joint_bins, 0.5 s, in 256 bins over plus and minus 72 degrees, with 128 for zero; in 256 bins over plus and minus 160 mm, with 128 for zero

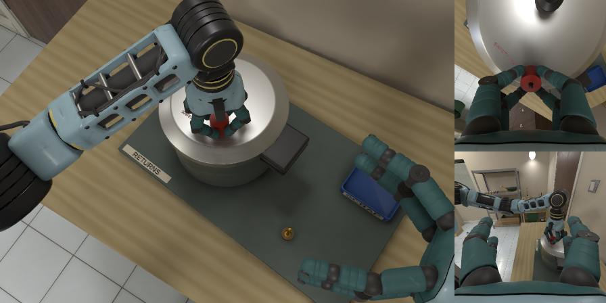R joints 33 19 -1 102 -74 89 -133, 475 -90 436, -1 100 -7, 100 1 -4, 112, tips 19 -66 131, 19 66 131, -19 66 131, -19 -66 131. L joints 65 12 -45 61 47 -107 164, 590 135 212, 0 0 -100, 67 -74 0, 15, tips 18 16 131, 19 -15 131, -19 -10 132, -19 12 131. Torso joints 794. Base. Camera 344 -61 807, 32 24 -92, 52 -86 -5

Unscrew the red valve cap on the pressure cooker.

128 128 128 128 128 128 128 255 128 128 128 128 128 128 128 128 128 128 128 128 128 128 128 128 128 128 128 0 128 122 126 128 139 124 128 136 124 128 117 124 128 128 128 128
